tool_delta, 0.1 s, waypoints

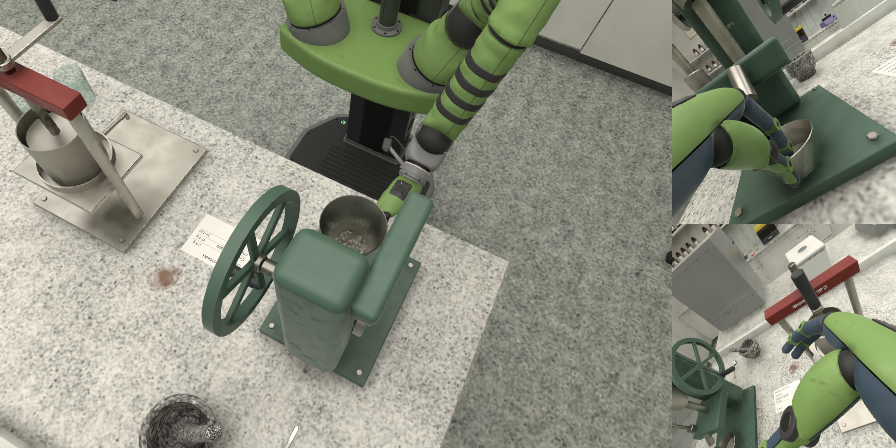R -299 527 757, 65 49 -58, -74 21 -64, 118, tips 15 -28 141, 23 110 144, 6 110 144. L 133 938 459, -21 91 -36, 47 42 78, 0, tips 15 -33 147, 21 -47 144, 6 -49 143. Camera 989, 4 89 46, 100 -5 0

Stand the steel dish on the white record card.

R500500500500500500500 L535484482508502503499t502482498i498516492m499509495
